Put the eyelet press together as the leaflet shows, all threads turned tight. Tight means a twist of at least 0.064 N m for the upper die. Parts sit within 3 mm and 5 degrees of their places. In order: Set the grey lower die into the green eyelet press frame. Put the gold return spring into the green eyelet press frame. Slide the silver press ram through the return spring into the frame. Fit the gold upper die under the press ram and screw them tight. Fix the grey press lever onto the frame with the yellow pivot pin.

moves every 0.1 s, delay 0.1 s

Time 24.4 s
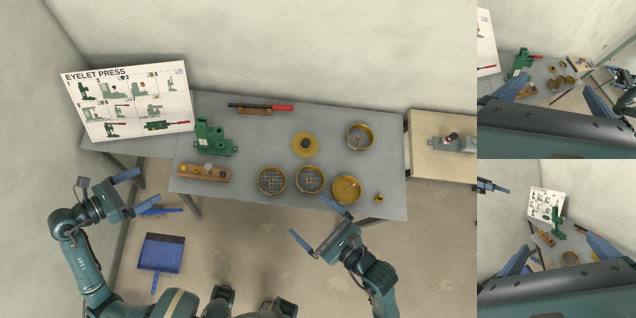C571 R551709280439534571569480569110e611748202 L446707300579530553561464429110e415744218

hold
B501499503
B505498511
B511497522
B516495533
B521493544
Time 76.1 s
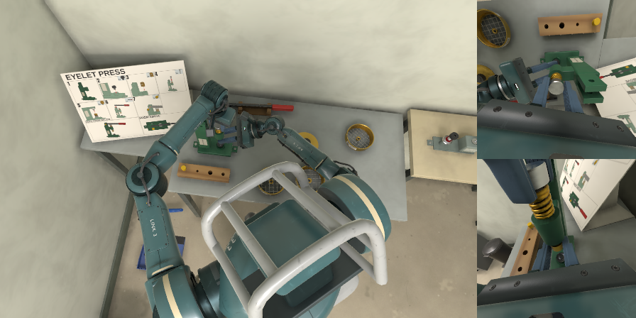C571 R489775361411545497497499600023e593753312 L486751360500600499407500538027e449694297

L500500500500496500510
L500500500500477500506
L500500500500456500500
L500500500500446500500
L500500500500444500500
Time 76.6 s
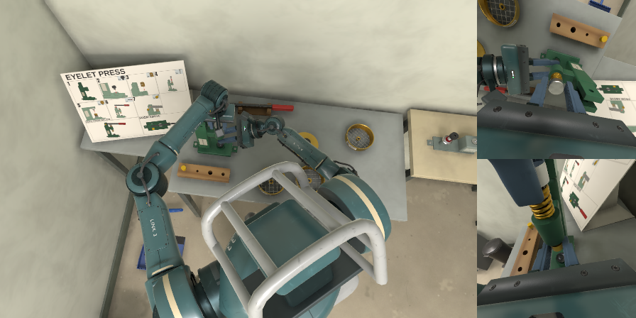C571 R489775361411545497496499600023e593753312 L486751361500600499400500495033e449694297

L500500500500443500500
L500500500500444500500
L500499500500443501500
L500499500500443501500
L501500500500444500500
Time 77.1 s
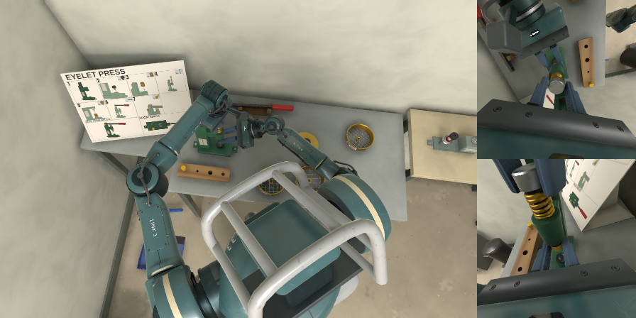C571 R489775361411545497496499600023e593753312 L486751361500600499454499411033e449695296

L500500499500443500500
L500500500500443500500
L500499500500443500500
L500500500500444500500
L500500500500444500500
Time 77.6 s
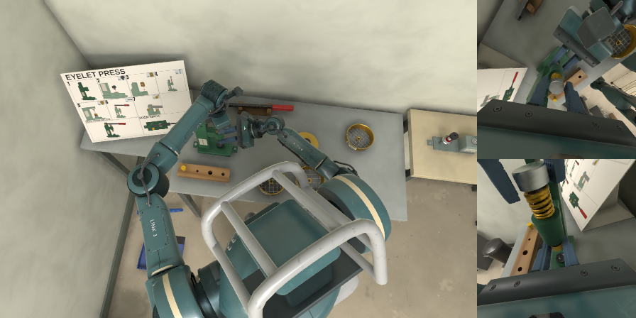C571 R489775361411545497496499600023e593753312 L486751361500600499554499416033e450696296

L500500500500444500500e501506500
L500499500500444500500
L500500500500443501500
L500500500499444501500
L501500500500444500500
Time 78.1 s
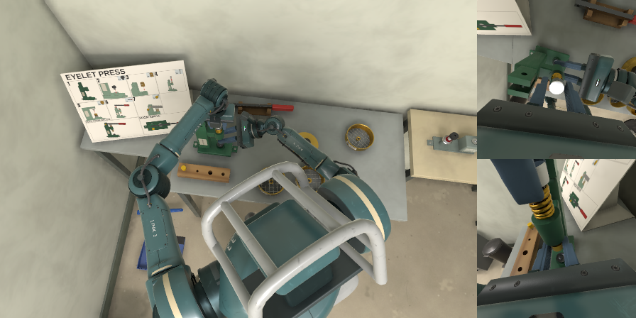C571 R489775361411545497496499600023e593753312 L486751361500600499600500505033e450698296

L500499500500444500500
L499500499500443500500
L500500500500444500500
L500499500500444501500
L500499500499452501491
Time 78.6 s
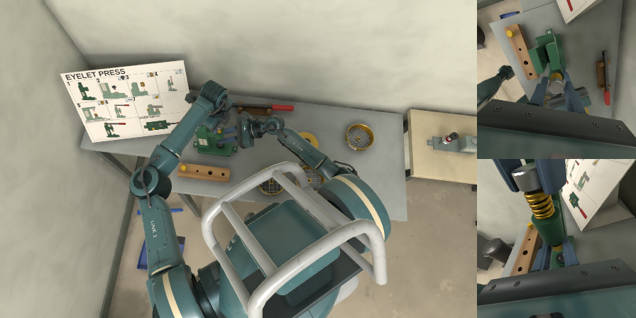C571 R489775361411545497496499600023e593753312 L486751361501600500546500589033e450700296

L500500500500490500500
L500501500500532499500
L500500500500553499500e500500500
L500500500500556500500
L500500500501556500495
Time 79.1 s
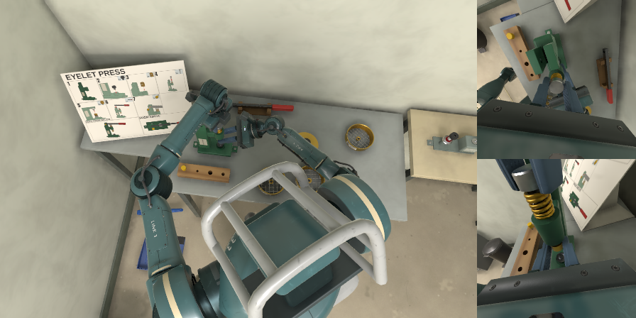C571 R489775361411545497496499600023e593753312 L486751360500600499566501575028e450700296

L500501500501556500500
L500500500500556500500
L500500500500557500500
L500501500500557499500
L500501500500557499500
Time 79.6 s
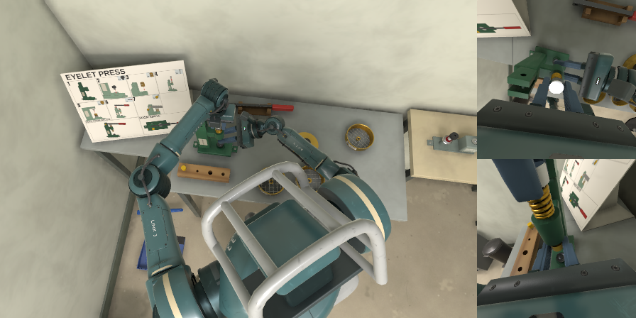C571 R489775361411545497497499600023e593753312 L486751361500600499598500480028e450698296

L500500500500556500500
L500500500500556500500
L500500500500556499500
L500501499500557499500
L500501499500557500500
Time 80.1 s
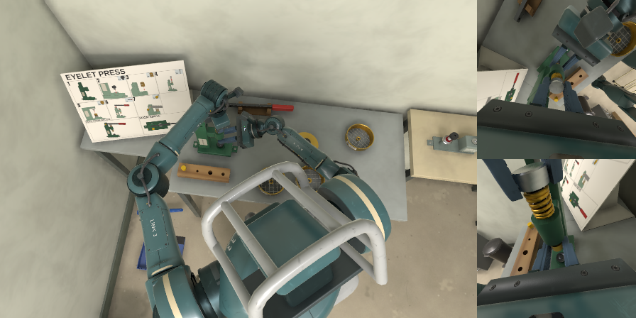C571 R489775361411545497496499600023e593753312 L486751361500600499533499405028e449696296

L500501500500557500500
L500501500499556500500
L500501500500556500500
L500501500500556500500e501502500
L500501499500557500500
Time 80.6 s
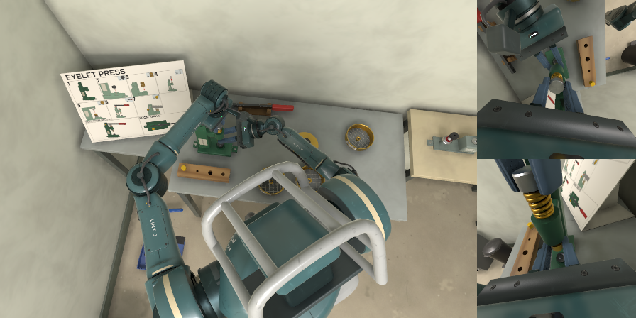C571 R489775361411545497496499600023e593753312 L486751361500600500434500425028e449694296

L500501500500557500500
L500501500499556500500
L500501500500556500500
L500501500500553500500
L500501500500533500500
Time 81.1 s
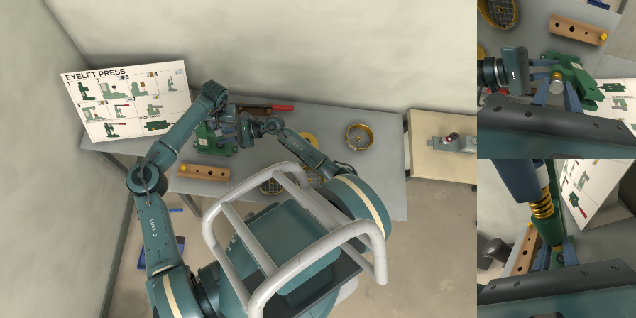C571 R489775361411545497497499600023e593753312 L486751361500600499402500519028e449694297

L500501500500512500500
hold
hold
L500501500500476500510
L500500500500453500505
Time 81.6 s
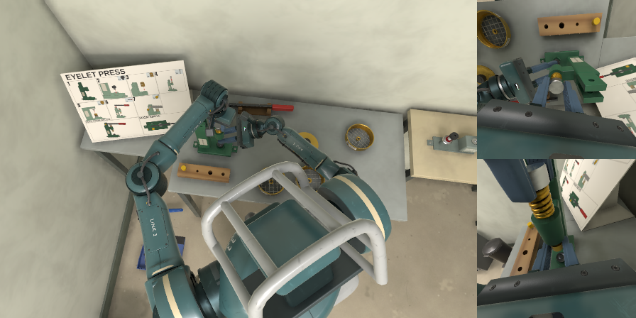C571 R489775361411545497496499600023e593753312 L486751361500600499406501535028e449693297

L500500500500444500500
L500500500500443501500
L500500500500444501500
L501500500500445500500
L500500500500443500500
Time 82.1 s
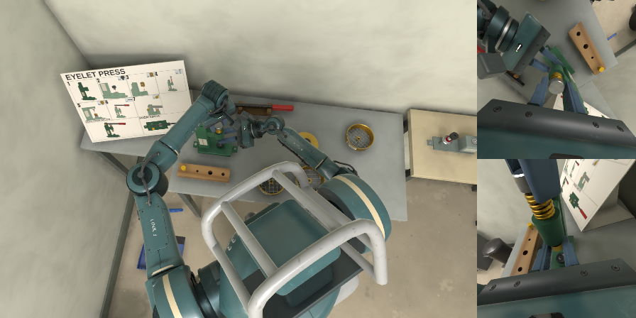C571 R489775361411545497496499600023e593753312 L486751361500600499422499438033e450694297

L500500500500443500500e500506499
L500499500500443500500
L500499500500444500500
L500499500500444500500
L500500500500444501500
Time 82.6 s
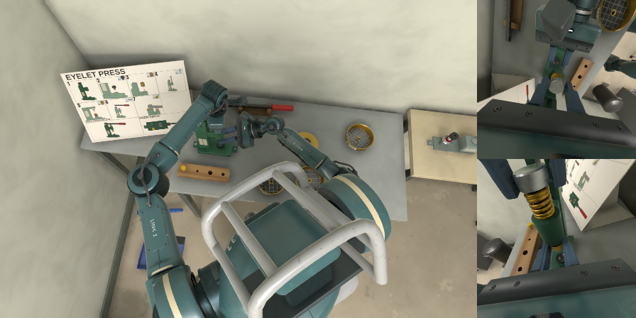C571 R489775361411545497496499600023e593753312 L486751361501600499515499401033e450696296

L500500500500444501500
L500500500500443500500
L500500499500443500500
L500500500500444500500
L500499500500444501500
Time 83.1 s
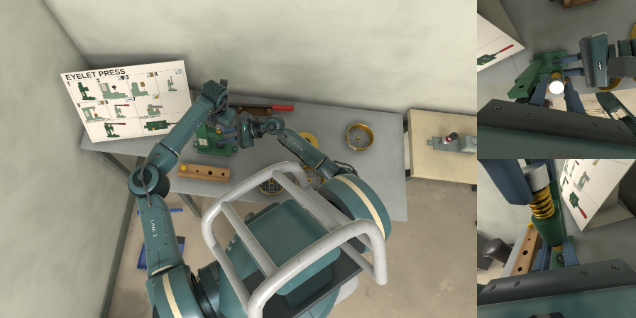C571 R489775361411545497496499600023e593753312 L486751360501600499593499464033e450697296

L500499500500444501500
L500500500500443500500
L500500500500443500500
L500500500500444500500e501507499
L500500500500444500500
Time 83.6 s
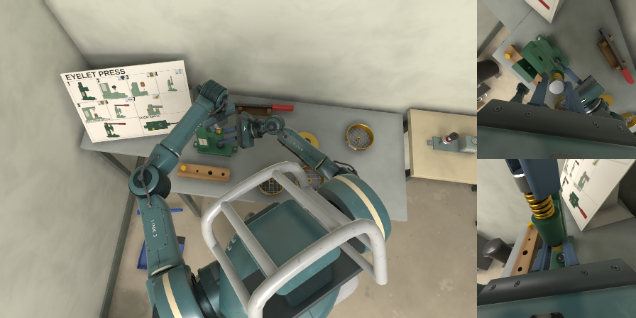C571 R489775361411545497496499600023e593753312 L486751361500600499578500563033e450698296

L500500500500443500500
L500499500500451500491
L501500500500491500500
L500500500500532500500
L500500500500553500500
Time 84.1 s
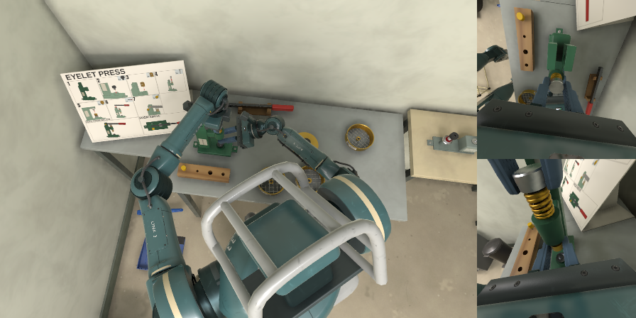C571 R489775361411545497497499600023e593753312 L486751361500600500531500595027e450701296

L500500500500556500500
L500500499500557500495
L500500499500557500500
L500500499500556500500
L500500500500556500500
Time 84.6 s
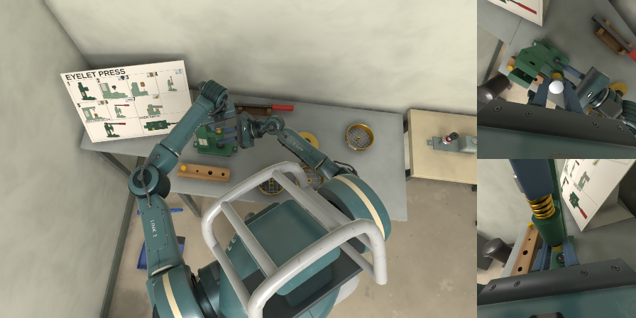C571 R489775361411545497496499600023e593753312 L486751361500600500598500521027e450698296

L500500500500556500500
L500500500500557500500
L500501499500556500500e500501500
L500501499500556500500
L500501500500557500500
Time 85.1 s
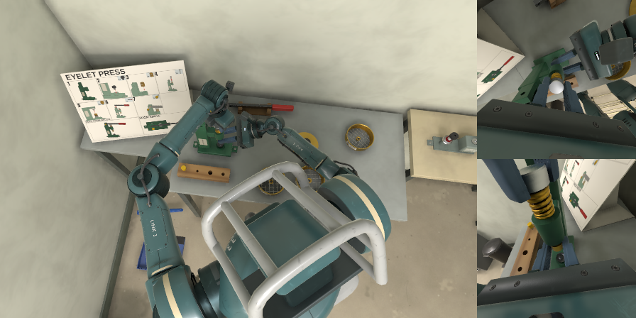C571 R489775361411545497496499600023e593753312 L487751361500600500568500427027e450696296

L500500500499557500500
L500500500500556500500
L499500500500556500500
L499500499500557500500
L499501500500556500500
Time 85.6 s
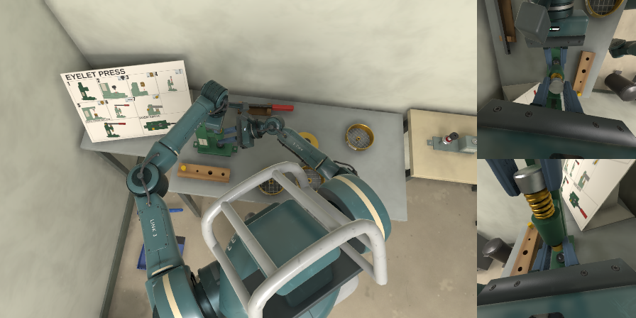C571 R489775361411545497497499600023e593753312 L487751361500600500470500405027e449695296

L500501500499556500500
L500500500500556500500
L501501499500557500500
L500501500500557500500
L500501500499557500500
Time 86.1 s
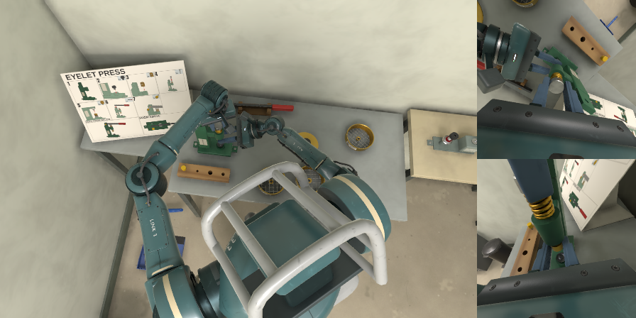C571 R489775361411545498497499600023e593753312 L486751361500600500403500477028e449693296

L500500500500553500500
L500500499500534500507
L500500499500514500504
L500500500
hold
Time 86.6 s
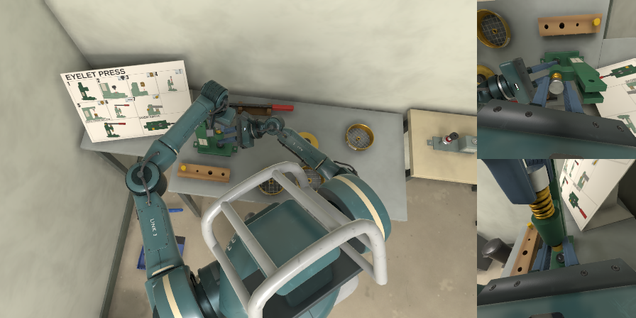C571 R489775361411545498497499600023e593753312 L486751360500600499407500538028e449693297

hold
hold
R500499500500499500511 L500500500500500500510
L500500500500500500508
hold
hold
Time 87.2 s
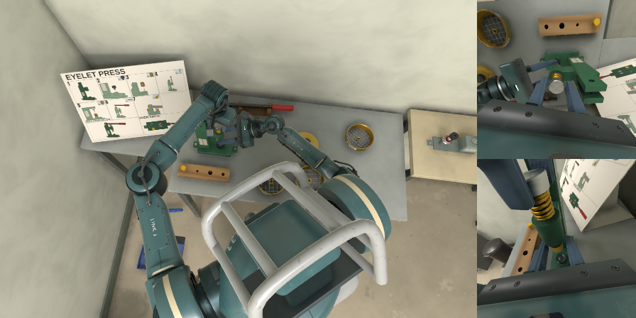C571 R489775361411545497496499600034e593753312 L486751360500600499407500537036e449693297

R505499499 L500495500
R513495500 L500487500
R520492504500500500495 L500481497501498500497e495496499
R524491509500501499500 L501479492501494499500e488496495
R526494518499501495500 L501483485502487497500e480494493
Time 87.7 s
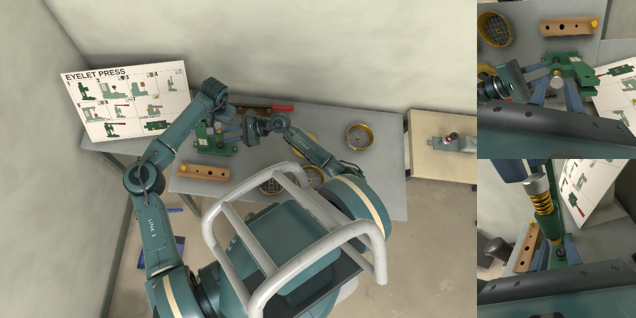C571 R496772362411545497496499600029e597752312 L487745360500600500406500535033e448691296

R528499529499501490500 L501490478503478496500e472498488
R528502538500502485500 L500499476504469494500e469508484
R529505544500503482500 L496505477505461492500e467513480
R528507546499503481500 L491510480504458490500e467516477
R528508547499504481500 L487514484503456488500e468516475
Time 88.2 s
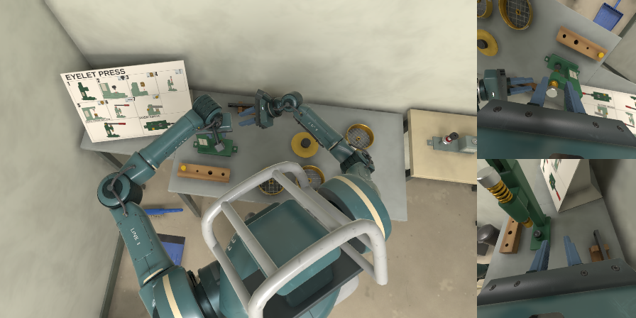C571 R511773381424565500500500600029e601744322 L486743348508599510402510484033e434693289

R526508545500504482500 L484515487502456487500e471520473
R522508539501503485500 L483515490501457486500e474520472
R516510531501502489500 L482516491500457484500
R510515524500501493500 L481517492499458483500
R504517515 L480517493498459482500
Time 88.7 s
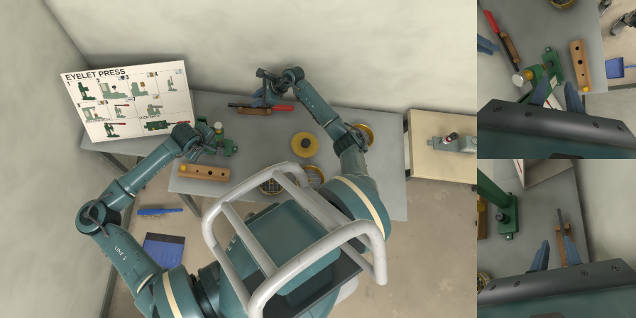C571 R522778401444583503506500600029e594734336 L477752342519595525449531420033e419703274

R499516506 L480517494497459481500
R497511502501500499500 L481517495497460480500
R498505500 L481517495496461479500
L480518494494462477500
L480518495494464476500
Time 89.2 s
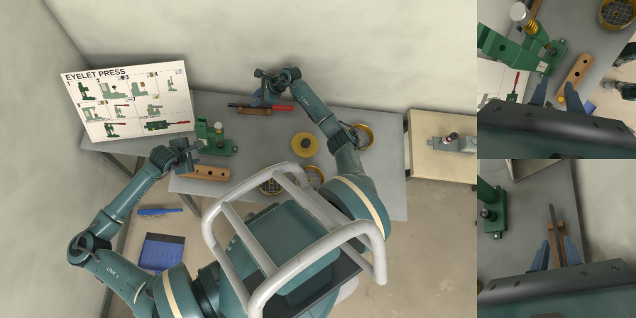C571 R522784404446584503506500600029e589733338 L466761338530587538530530409033e411714256

L481520495494467478500
L482520496494472481500
L484522497495479485500
L488524499497487490500
L493523501499493495500
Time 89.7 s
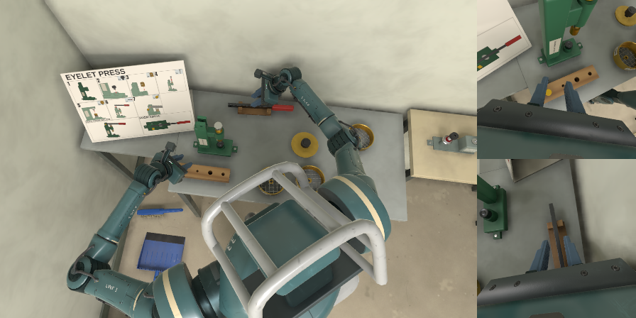C571 R522784404446584503506500600029e589734338 L457773335537580548577503436033e409723241

L500518503499497498500
L503511502
L501505501
hold
hold
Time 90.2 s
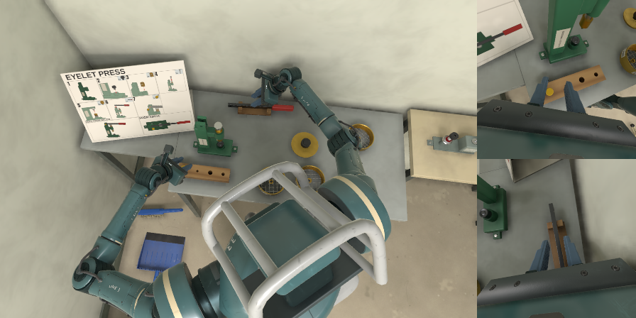C571 R522784404446584503506500600029e590734338 L456780336537579549580500440033e411726240

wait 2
R498508500 L497507500
R496515500 L494516500
R496519500499500500500 L494521499
R497520500 L495521499
R498520500 L497517500
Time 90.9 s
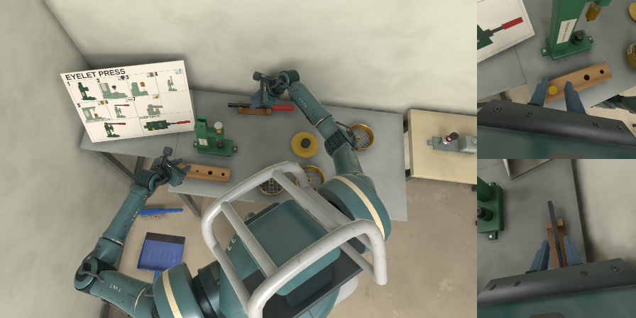C571 R521789404446584503506500600029e587734337 L454785336537579549580500439033e412728240

R499519499 L499513500
R500515500 L500507499
R501511500 L500502499
R500506500
hold
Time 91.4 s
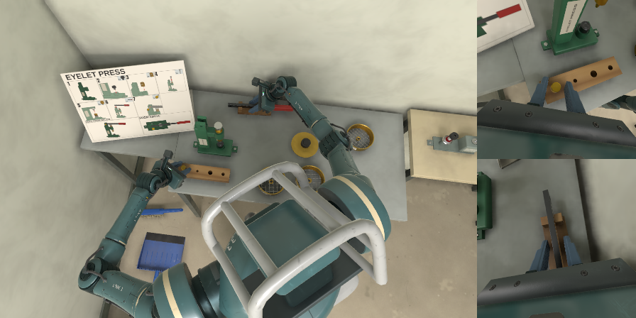C571 R521798404446584503506501600029e583736337 L453791336537579549580500439033e413730240

hold
R500500500500500500471 L500500500500500500468
hold
hold
hold
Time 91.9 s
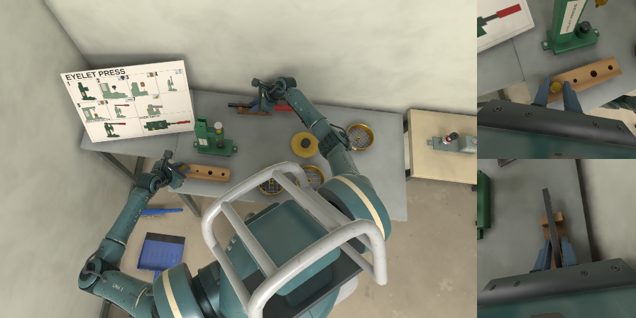C571 R521799404446584503506501600016e583736337 L453791336537579549580500439021e413730240

hold
hold
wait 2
R500490500 L500491500
R500479499 L500481500
R499465494e516499498 L501474500503503502500
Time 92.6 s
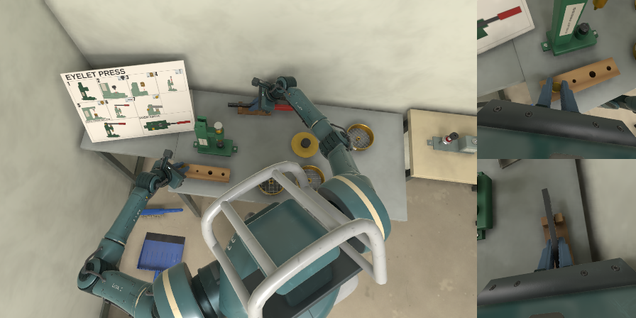C571 R520796404445584503506501600010e583736337 L453788336537579549580500439017e413729240

R498455486e520499497 L503472500506508505500
R495445478500498500500 L506472500513517510500
R494441472500496499500 L509475500519526515500
R493439467499495499500 L512477500524532519500
R492442464499494500500 L512478500527533522500
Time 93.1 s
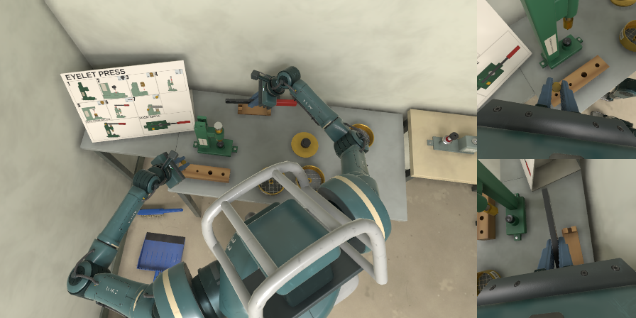C571 R518770393446584501503500600010e595734336 L457774336539575554555528422017e409724238

R491446460500492501500 L512478500529533524500e492487496
R491453457500491500500 L512477500529533525500e492487497
R491464458500491500500 L513477500529531526500e494489498
R490473461500492500500 L513478500530530527500e495490498
R488485469500495500500 L513478501529529527500
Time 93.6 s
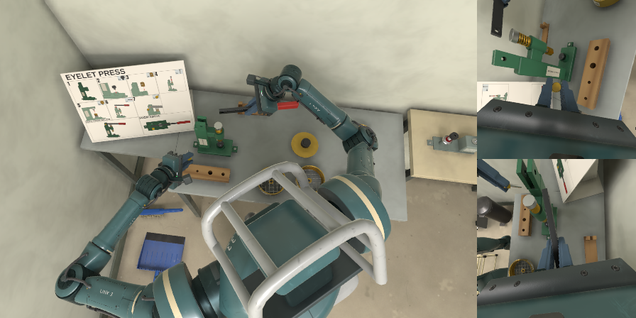C571 R513746372446584494489500599010e600730337 L463762337543562566482577439017e405718236

R485495479 L513478501529527528500
R485504489 L511480502527523527500
R488507497500499500500 L511481503525519524500
R494505500 L511483506519515518500
R498502501500500499500 L510484509513510513500
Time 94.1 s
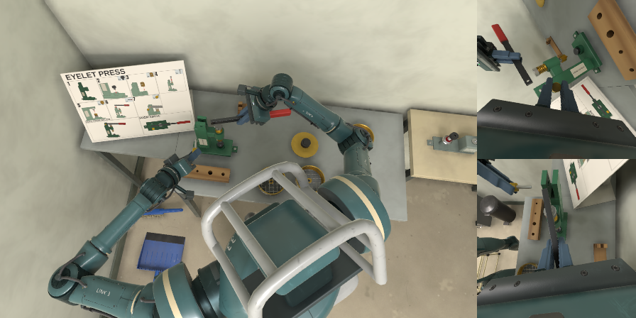C571 R507746364445583492485500599010e597731337 L470751338546550573429570497017e403713237

L507490513507505507500
L504496513
L501500509
L500500503500500500500
hold
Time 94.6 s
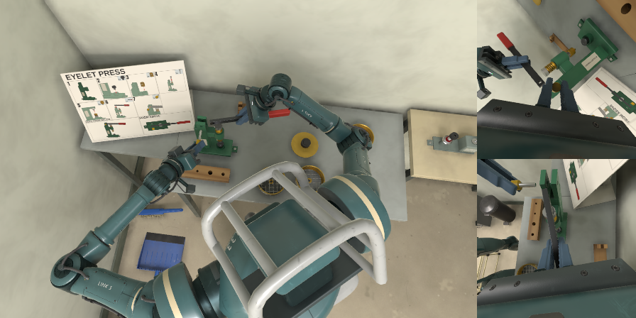C571 R506746364446584492486500599010e596732337 L472748344547548574423563508017e404712242

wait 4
R500500499 L500500500
R498501499 L500500501
R496502500501500499500 L500500502
R496503500 L500500503
R496503500 L500500503499500500500
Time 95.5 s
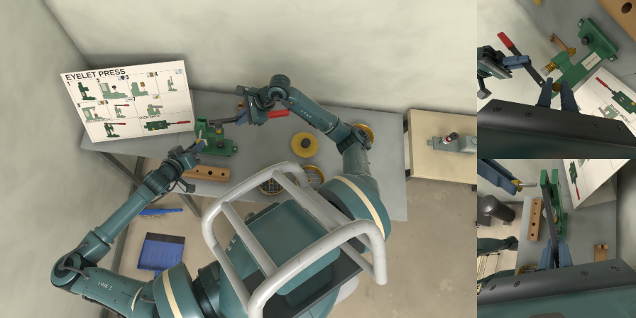C571 R506747364446584493486499599010e596732337 L472748344547548574423563508017e404712243

R496502501 L500499503
R496501502 L500499503499501501500
R496500504
R497499504500501499500 L500500501500500500500
R498499500500503499500e497503498
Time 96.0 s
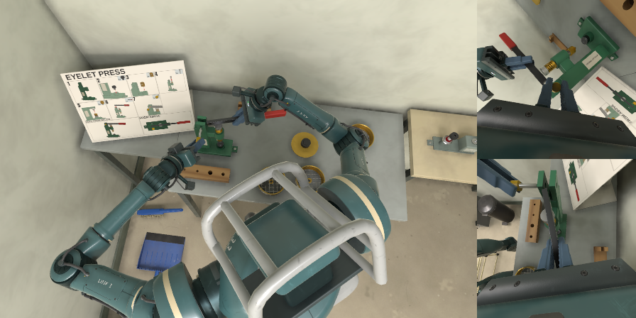C571 R503748365446584493486499599010e594732338 L472747346547549573422562508017e405711245

R499499496501505500500
R499499495500506500500
R500499496500506499500
R499499496500506499500
R499499496500506499500
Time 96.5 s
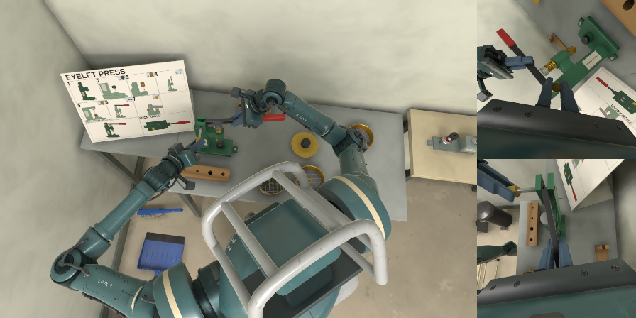C571 R502748364446584498494499600010e594734336 L472747346547549573422563507017e405711245

R498499496500506500500
R498499496500506500500
R498499496500506499500
R497500496500505499500
R497500496500505499500
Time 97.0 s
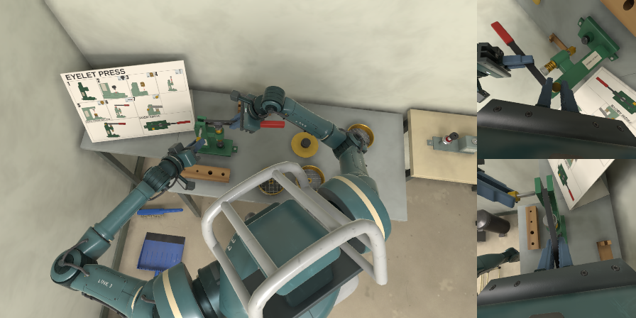C571 R501748361446584504505499600010e594735335 L472747346547549573422563507017e405711245

R497500496500505499500
R496500497500504499500
R495500498
R495500499499501500500
R495500499
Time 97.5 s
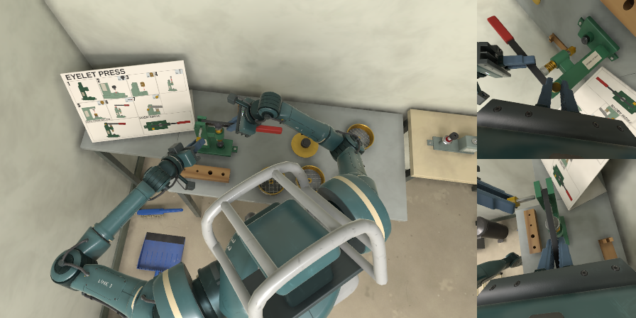C571 R499749360446584508513499599010e592736335 L472748346547549573422563507017e405711245

R495501500500501499500
hold
R499500500
hold
hold
hold
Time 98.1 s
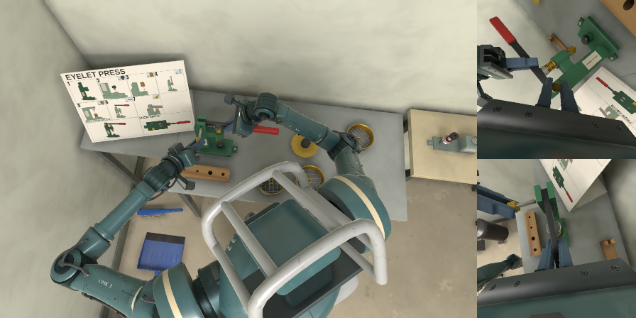C571 R497749360446584508514499599010e590737335 L472748346547549573422563507017e405711245

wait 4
L500500501
L500500504
L501500505
L501500505
L500500505
L500500506
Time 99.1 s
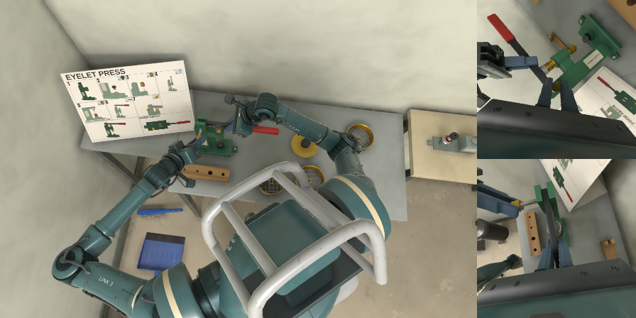C571 R497749360446584508514499599010e590737335 L472748348547549574422563507017e405711247

L501500506
L501500506
L501500506
L501500506
L501500505
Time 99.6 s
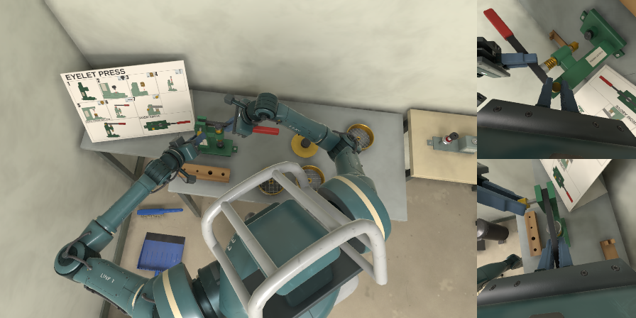C571 R497749360446584508514499599010e590737335 L473748351547549574422563508017e406711249

L500500505499500500500
L500500506
L501500506
L501500506
L501500506
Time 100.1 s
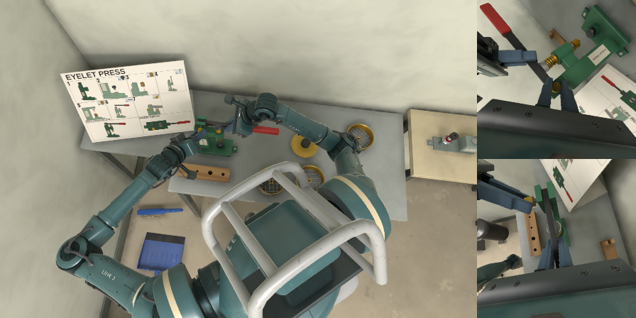C571 R497749360446584508514499599010e590737335 L473747354547550573423563507017e407710252

L501500505
L501500505
L500500505
L500500505
hold
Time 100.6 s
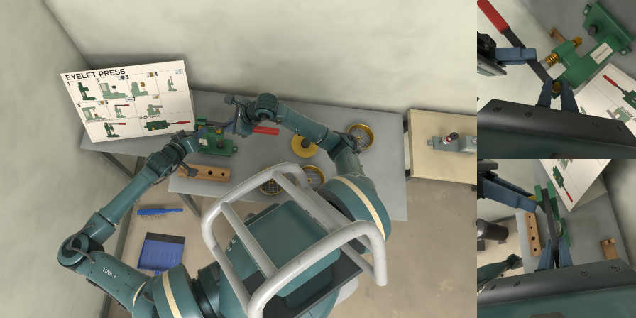C571 R497749360447584509514499599010e590737335 L473747356547550573423563507017e408710255

L500501501500500500500
L500500501
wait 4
L500500500
hold
hold
hold
